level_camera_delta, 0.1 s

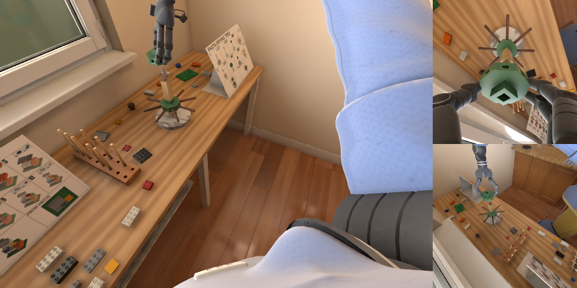R -231 343 771, -33 93 -14, 38 0 -92, 86, tips 0 -56 176, 15 52 178, -15 52 178. Base. Camera 689, 0 76 65, 100 0 0

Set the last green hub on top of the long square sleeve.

R502516499500500500486t500525497i500479498m500480498 B500500500
